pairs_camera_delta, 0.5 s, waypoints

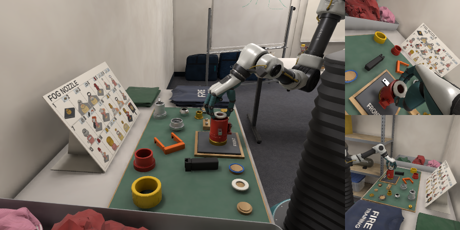R 169 -5 833, 0 91 41, -99 6 -14, 41, tips 15 17 124, 23 73 126, 6 73 125, -10 43 56, -22 42 51. Base. Camera 490, -2 -91 -42

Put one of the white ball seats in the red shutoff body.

position x=+1 y=-1 z=+1 rotation rx=-0.5 ry=+0.1 rz=+0.1 grip=-14 thumb thumb_x=+1 thumb_y=+11 thumb_z=-2 index index_x=-1 index_y=-6 index_z=-1 middle middle_x=+0 middle_y=-5 middle_z=-1 ring ring_x=+0 ring_y=-1 ring_z=+0 little little_x=+1 little_y=+0 little_z=+1 | base forward=+0 left=+0 turn_left=+0.0
